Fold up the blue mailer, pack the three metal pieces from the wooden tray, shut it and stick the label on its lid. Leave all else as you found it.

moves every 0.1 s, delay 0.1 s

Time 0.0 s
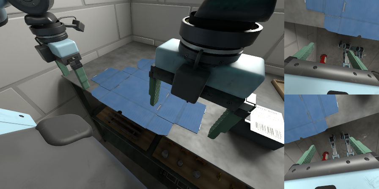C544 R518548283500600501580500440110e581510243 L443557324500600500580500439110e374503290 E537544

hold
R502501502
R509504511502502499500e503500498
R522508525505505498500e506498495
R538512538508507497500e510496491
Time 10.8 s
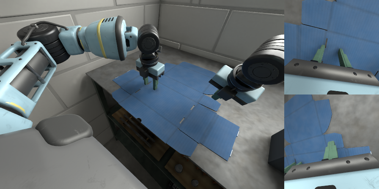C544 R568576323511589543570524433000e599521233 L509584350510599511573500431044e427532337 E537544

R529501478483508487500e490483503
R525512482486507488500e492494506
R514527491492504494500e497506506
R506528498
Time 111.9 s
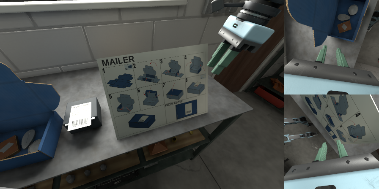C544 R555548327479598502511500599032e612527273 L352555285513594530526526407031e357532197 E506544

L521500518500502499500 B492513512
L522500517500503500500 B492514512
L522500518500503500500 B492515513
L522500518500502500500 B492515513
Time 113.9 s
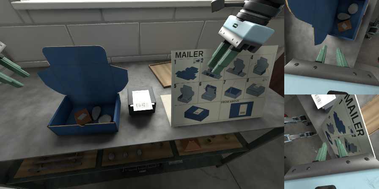C544 R555548327479598502511500599032e612527274 L407555322519594527507526404031e358546256 E506544

L526500514500502500500 B491514513
L526499513501503500500 B492514513
L526500513 B492514512
L525501513500502500500 B492514512
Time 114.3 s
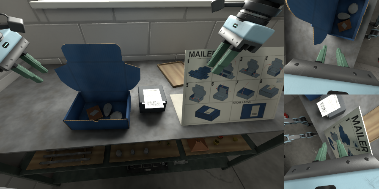C544 R555548327479598502511500599032e613527274 L416555328519594527505527404031e364547266 E506544

L525500513500503500500 B492514512
L524500512 B492514512
L524500511500502500500e514498517 B492514511
L524500511500502500500 B493513511
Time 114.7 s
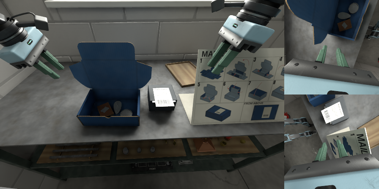C544 R555548327479598502511500599032e613527273 L427555333520594526501527404031e371548276 E506544

L523500510500502500500 B493512511
L523501510500502500500 B493512511
L522500510500502499500 B493512510
L522499509500502499500 B493512510
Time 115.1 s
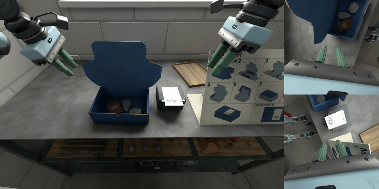C544 R555549327479598502511500599032e612528274 L438555338521594525498526403031e378548284 E506544

L521500509500502500500 B493511510
L520500508501502500500 B494511510
L519500507501502500500 B494510509
L518500507500502500500 B494510508
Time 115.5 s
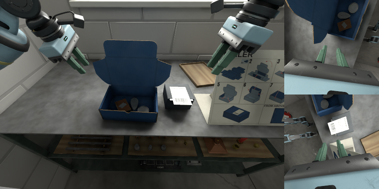C544 R555549327479598502511500599032e612528274 L447555342522594525495527404031e385548289 E506544

L518500507 B495510508
L517500506500501500500 B495509508
L516501507500502500500 B495508508
L516500506 B495508507
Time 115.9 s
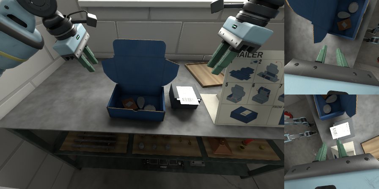C544 R555549327479598502511500599032e612527274 L454555345523594524493526404031e391547293 E506544

L515499505501501500500 B496508506
L513500505501501500500 B496507506
L512501505500501500500 B496507506
L511500504500501500500 B497506505
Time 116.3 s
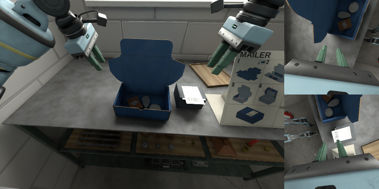C544 R555549327479598502511500599032e612527274 L460555347523594524491526404031e396547296 E506544

L510499503500501500500 B497505505
L509500503500501500500 B497505504
L509500502 B497505504
L507500502 B498504503
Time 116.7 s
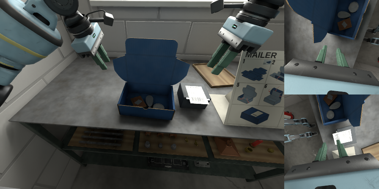C544 R555549327479598502511500599032e612528274 L464555348524594523490526404031e399547298 E506544

L506500502 B498503503
L506500502500501500500 B499503502
L504500501 B499502502
L502500501
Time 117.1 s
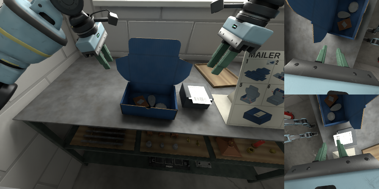C544 R555549327479598502511500599032e612528274 L467555349524594523489526404031e401546299 E506544

B499501501
L502500501
hold
hold
